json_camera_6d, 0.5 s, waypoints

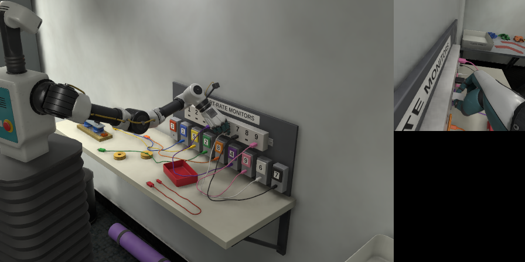R 128 2 1881, 39 68 62, 51 40 -76, 5, tips 13 34 124, 16 61 125, 7 46 62, -10 43 56, -22 42 51. Base. Camera 1829, 1 -91 -41
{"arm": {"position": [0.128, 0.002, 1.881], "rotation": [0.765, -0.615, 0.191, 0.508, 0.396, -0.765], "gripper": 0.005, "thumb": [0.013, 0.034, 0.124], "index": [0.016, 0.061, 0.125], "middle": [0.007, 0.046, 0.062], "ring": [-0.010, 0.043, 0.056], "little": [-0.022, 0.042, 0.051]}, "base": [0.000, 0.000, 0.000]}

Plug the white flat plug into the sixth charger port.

{"arm": {"position": [0.132, 0.002, 1.883], "rotation": [0.770, -0.613, 0.179, 0.501, 0.405, -0.765], "gripper": 0.000, "thumb": [0.025, 0.064, 0.111], "index": [0.021, 0.030, 0.110], "middle": [0.007, 0.046, 0.063], "ring": [-0.010, 0.044, 0.056], "little": [-0.021, 0.041, 0.051]}, "base": [0.000, 0.000, 0.000]}
